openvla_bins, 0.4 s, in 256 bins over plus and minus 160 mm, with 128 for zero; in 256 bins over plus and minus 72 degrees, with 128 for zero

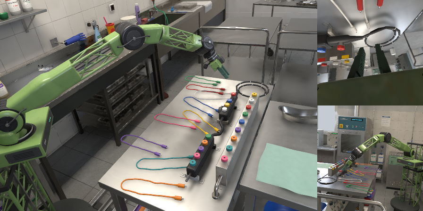R 421 -175 1507, 65 73 22, 32 -52 79, 28. Base. Camera 829, -12 -84 -53

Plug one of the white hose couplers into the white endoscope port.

136 170 153 128 129 125 69 128 128 128
